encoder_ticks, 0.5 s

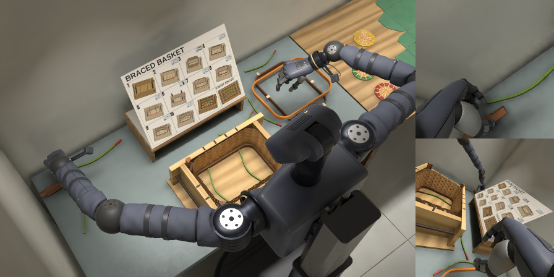R joints 94 89 -104 110 137 -48 -68, 440 -315 961, 13 28 -95, 40 86 31, 23, tips 16 20 125, 15 72 126, 7 43 74, -10 40 66, -21 39 60. L joints 85 50 -112 48 111 -32 -8, 689 484 837, -1 0 -100, -100 1 1, 21, tips 15 -22 125, 15 -72 125, 7 -44 74, -10 -40 66, -21 -39 59. Torso joints 668. Base. Camera -274 554 2410, 42 -30 -86, -59 -81 0
3122,3066,864,3299,3605,1502,1275,23,16,20,125,15,72,126,7,43,74,-10,40,66,-21,39,60,3015,2611,772,2597,3307,1682,1962,21,15,-22,125,15,-72,125,7,-44,74,-10,-40,66,-21,-39,59,668,0,0,2048

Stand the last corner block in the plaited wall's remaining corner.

3123,3066,865,3299,3605,1500,1275,23,16,21,125,16,72,126,7,43,74,-10,40,65,-21,39,59,2929,2557,769,2526,3349,1756,1952,20,15,-22,125,15,-71,126,7,-44,74,-10,-40,66,-21,-39,59,667,0,0,2048
